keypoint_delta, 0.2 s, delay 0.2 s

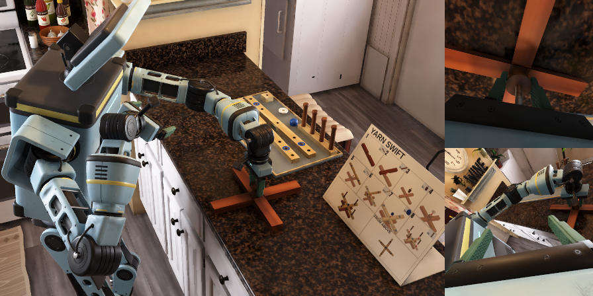R -182 798 1270, 30 40 86, 80 38 -46, 110. L 123 1156 1402, 0 100 1, -41 -1 91, 43. Base. Camera 1209, 0 58 82, 100 -1 0

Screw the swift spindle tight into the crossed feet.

R501501500499499500499499500 L500500500494500514506500486 B500500500
